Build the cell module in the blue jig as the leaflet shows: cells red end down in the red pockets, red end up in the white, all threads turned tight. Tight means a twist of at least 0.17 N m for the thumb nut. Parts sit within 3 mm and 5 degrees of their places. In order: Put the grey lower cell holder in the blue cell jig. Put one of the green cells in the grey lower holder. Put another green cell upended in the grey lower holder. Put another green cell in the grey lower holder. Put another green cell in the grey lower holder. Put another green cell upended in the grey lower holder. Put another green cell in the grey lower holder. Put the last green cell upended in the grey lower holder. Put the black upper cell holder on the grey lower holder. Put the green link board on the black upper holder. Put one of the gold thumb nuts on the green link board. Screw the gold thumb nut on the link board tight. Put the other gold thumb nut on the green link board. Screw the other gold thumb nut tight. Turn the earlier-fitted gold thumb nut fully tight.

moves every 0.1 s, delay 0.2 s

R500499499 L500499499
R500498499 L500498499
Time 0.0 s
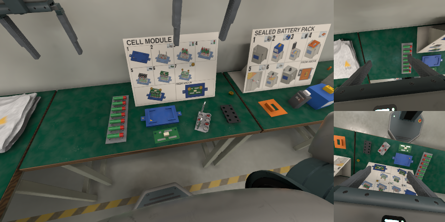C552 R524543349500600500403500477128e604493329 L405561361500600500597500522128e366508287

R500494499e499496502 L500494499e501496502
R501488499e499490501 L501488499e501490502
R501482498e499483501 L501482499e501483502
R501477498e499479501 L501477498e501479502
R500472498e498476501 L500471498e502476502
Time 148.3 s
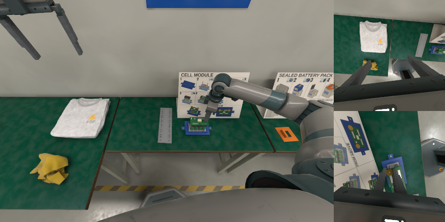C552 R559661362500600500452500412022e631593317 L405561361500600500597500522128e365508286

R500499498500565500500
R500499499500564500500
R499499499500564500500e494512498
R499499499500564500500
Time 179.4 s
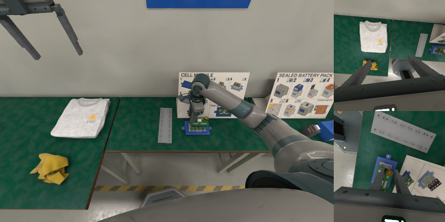C552 R536661362500600500476500597034e608615321 L405561361500600500597500522128e366508286

R500499499500432500500
R500498499500431501500
R500499499500431500500
R500499499500431500500
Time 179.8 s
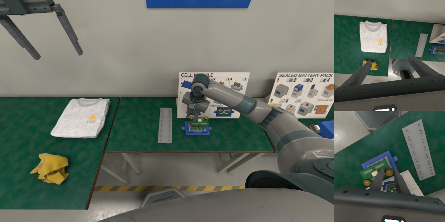C552 R536661362500600500412500547034e611608324 L405561361500600500597500522128e365508286

R500499499500432500500
R500499499499432500500
R501499499499431500500e504481510
R501499499500431500500
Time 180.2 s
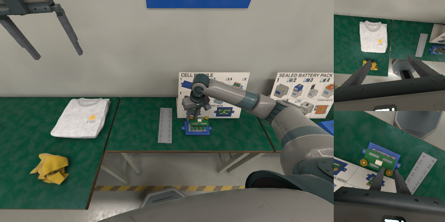C552 R536661362500600500403500475034e614602327 L405561361500600500597500522128e365508286

R501498499500431500500
R500498498500431500500
R500499499500431500500
R500499499500432500500
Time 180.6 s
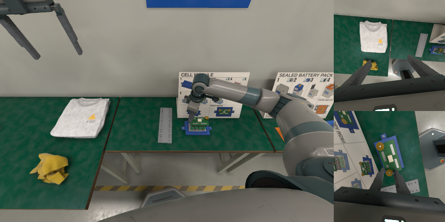C552 R536661362500600500466500406034e616595330 L405561361500600500597500522128e366508286

R500499499500432500500
R500499499500432500500
R500499499500431500500
R500499499500431500500
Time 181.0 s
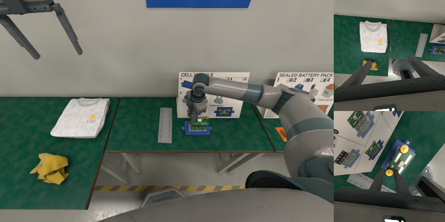C552 R536661362500600500548500412034e616590332 L405561361500600500597500522128e366508286

R500499499500431500500
R500499499500431501500
R500499499500431501500e500485506
R500499499500431500500
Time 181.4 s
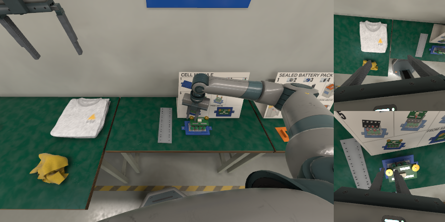C552 R536661362500600500598500479034e616586334 L405561361500600500597500522128e366508286

R500499499500433500500
R500499499500451500500
R500499499500474500500
hold
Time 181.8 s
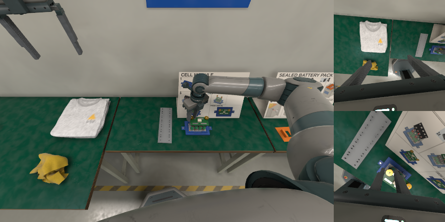C552 R536661362500600500586500551034e617581335 L405561361500600500597500522128e365508286

hold
hold
R500499499500500500466
hold
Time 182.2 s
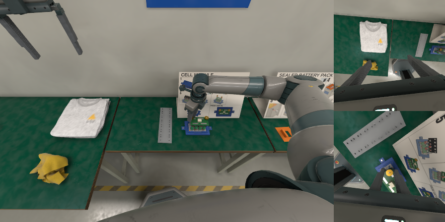C552 R536661362500600500564500576034e617580336 L405561361500600500597500522128e366508286

hold
hold
R500499499500502500500
R500499499500518500500
R500499499500539500500
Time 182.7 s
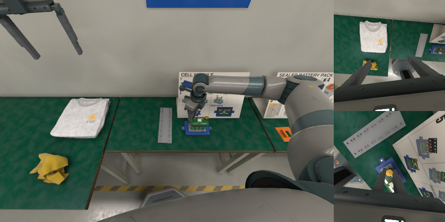C552 R536661362500600500564500576023e617580336 L405561361500600500597500522128e366508286

R500499499500555500500
R500499499500562500500
R500499499500563500500
R500499499500564500500
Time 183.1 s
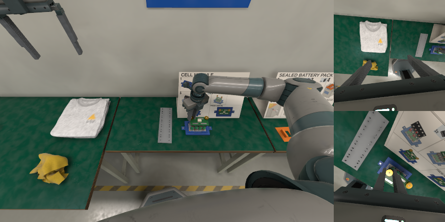C552 R536661362500600500588500547023e617582335 L405561361500600500597500522128e366508286

R500499499500564500500
R500499499500564500500
R500499498500564500500
R500499498500563500500e497510497
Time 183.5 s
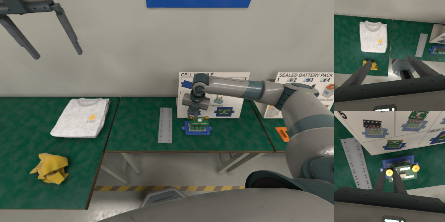C552 R536661362500600500592500461023e616586333 L405561361500600500597500522128e365508286

R500499498500563500500
R500499499500564500500
R500499499500564500500
R500499499500564500500
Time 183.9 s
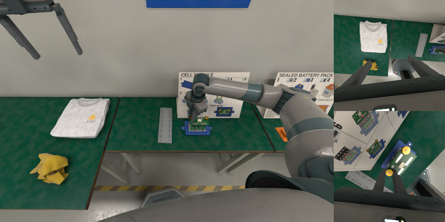C552 R536661362500600500537500407023e616590332 L405561361500600500597500522128e365508286

R500499499500564500500
R500499499500564500500
R500500499500564500500
R500499499500563500500
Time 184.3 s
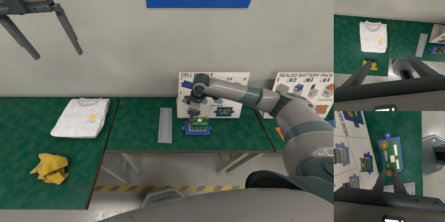C552 R536661362499600500459500409023e616595330 L405561361500600500597500522128e365508286

R500500499500563500500e494513496
R500500499500564500500
R500500498500564500500
R500500499500564500500
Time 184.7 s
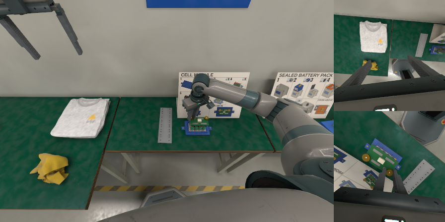C552 R536661362500600500407500464023e614601327 L405561361500600500597500522128e365508286

R500500499500563500500
R500500498500564500500
R500500498500564500500
R500500498500564500500
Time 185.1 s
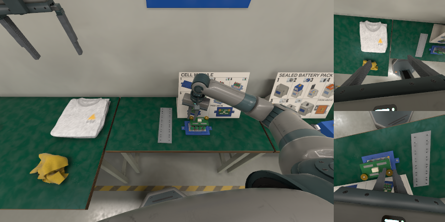C552 R536661362500600500405500533023e612606325 L405561361500600500597500522128e366508286

R500500499500563500500e489518492
R500500499500562500500
R500500499500546500500
R500500499500525500500
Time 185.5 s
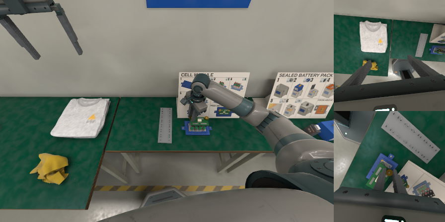C552 R536661362500600500457500590023e609613321 L405561361500600500597500522128e366508286

hold
hold
hold
R500500498500500500511
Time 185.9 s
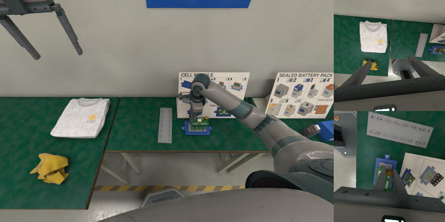C552 R536661362500600500497500600023e606617320 L405561361500600500597500522128e366508287

hold
R500499499
hold
R500498499500498500500
R500499499500480500500
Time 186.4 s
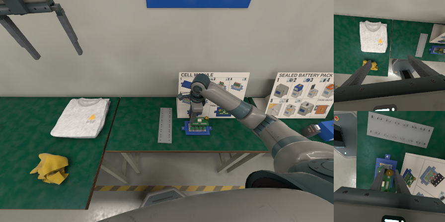C552 R536662362500600500497500600034e606617319 L405561361500600500597500522128e366508286

R500499499500458500500
R501499500500440500500
R500499499500433501500
R501499499500432501500
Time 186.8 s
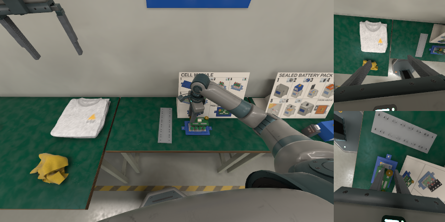C552 R536661362500600500483500599034e608615321 L405561361500600500597500522128e366508286

R500499499500432501500
R501498499500431500500e508477512
R500499499500431500500
R500499499500431500500
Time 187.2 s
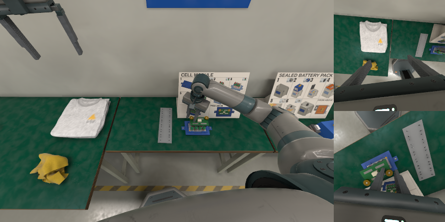C552 R536661362500600500412500547034e612608324 L405561361500600500597500522128e365508286

R500499499500432500500
R500498499500432500500
R500498499500431500500
R501499499500431500500
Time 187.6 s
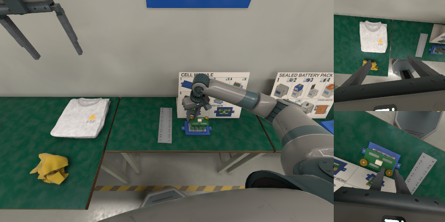C552 R536661362500600500407500464034e614601327 L405561361500600500597500522128e366508286

R500499499500431500500
R500499499500432500500
R500499499500432500500
R501499499500431500500
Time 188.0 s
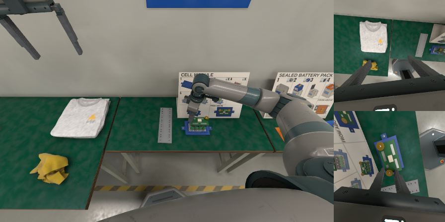C552 R536661362500600500457500410034e616595330 L405561361500600500597500522128e365508286

R500499499500431500500
R500498499500431500500e500484508
R500498499500432500500
R500498499500432500500
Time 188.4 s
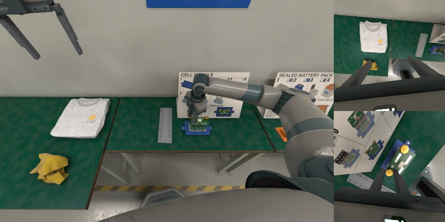C552 R536661362500600500549500413034e616590332 L405561361500600500597500522128e365508286

R500499499500431500500
R500499499500431500500
R500499499500431500500
R500499499500431501500
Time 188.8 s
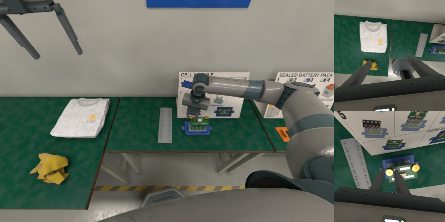C552 R536661362500600500598500479034e617585334 L405561361500600500597500522128e366508286

R500499499500433500500
R500499499500451500500
R500499499500474500500
hold
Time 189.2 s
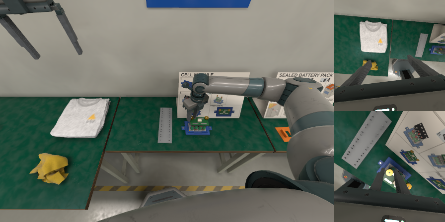C552 R536661362500600500580500560034e617581335 L405561361500600500597500522128e366508286

hold
R500499499500500500500
R500499499500500500466
hold
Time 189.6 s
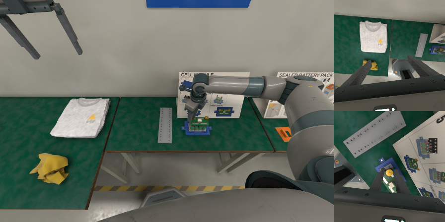C552 R536661362500600500564500577034e617580336 L405561361500600500597500522128e366508286

hold
hold
R500499499500501500500
R500499499500518500500
R500499499500539500500
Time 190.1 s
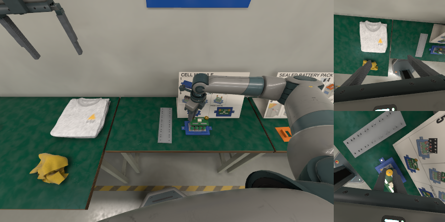C552 R536661362500600500564500577022e617580336 L405561361500600500597500522128e365508286

R500499499500556500500
R500499499500562500500e498508498
R500499499500564500500
R500499499500564500500
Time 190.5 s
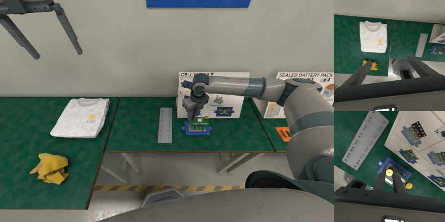C552 R536661362500600500588500547022e617582335 L405561361500600500597500522128e366508286

R500499498500564500500
R500499498500563500500
R500499498500563500500
R500499499500564500500
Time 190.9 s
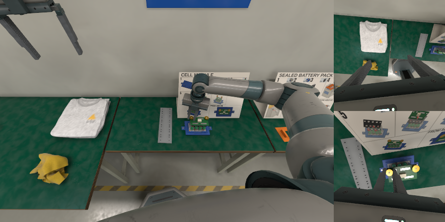C552 R536661362500600500595500470022e617586333 L405561361500600500597500522128e365508286

R500499499500564500500
R500499499500564500500
R500499499500564500500
R500499499500564500500e496511497
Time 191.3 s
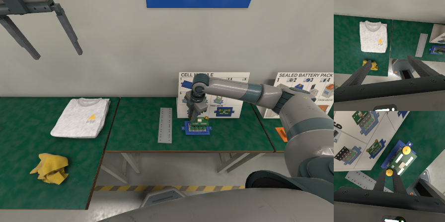C552 R536661362500600500537500407022e616590332 L405561361500600500597500522128e365508286

R500499499500564500500
R500499499500564500500
R500499499500564500500
R500499498500564500500
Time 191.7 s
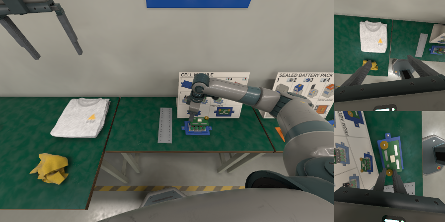C552 R536661362500600500460500409022e616595330 L405561361500600500597500522128e365508286

R500499498500564500500
R500499498500563500500
R500499499500563500500
R500499499500564500500e493515495
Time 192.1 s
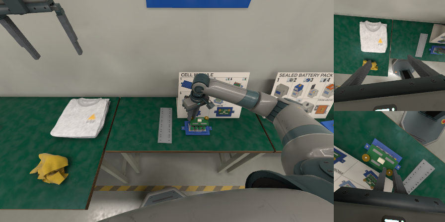C553 R536661362500600500406500465022e614600327 L405561361500600500597500522128e365508286

R500499499500564500500
R500499499500564500500
R500499499500564500500
R500499499500564500500
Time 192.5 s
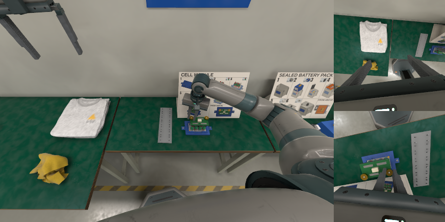C552 R536661362500600500405500533022e612606325 L405561361500600500597500522128e365508286

R500499498500564500500
R500499498500562500500
R500499498500546500500e490513494
R500499499500525500500
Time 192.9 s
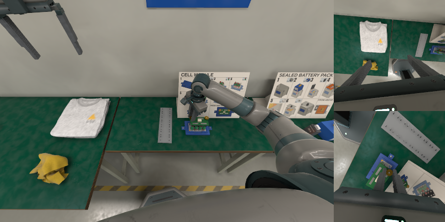C552 R536661362500600500457500590022e609613322 L405561361500600500597500522128e366508286

hold
hold
hold
R500499499500500500512
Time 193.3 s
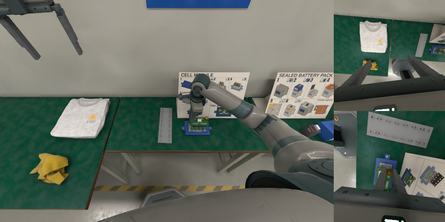C552 R536661362500600500497500600022e607616320 L405561361500600500597500522128e365508286

hold
hold
hold
R500499499500498500500
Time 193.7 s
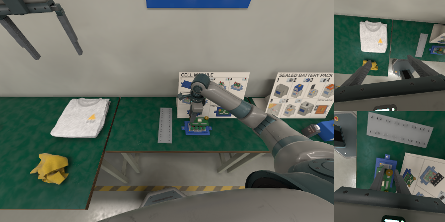C552 R536661362500600500497500600034e607616320 L405561361500600500597500522128e365508286

R500499499500480500500
R500499499500458500500
R501499499500440500500
R500499499500433500500
R501499499500431500500
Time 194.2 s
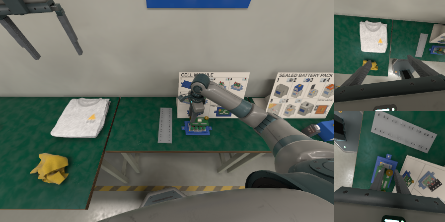C552 R536661362500600500475500597034e608614321 L405561361500600500597500522128e366508286

R500499499500431500500
R501499499500432500500
R500499499499432501500
R500499499499431500500
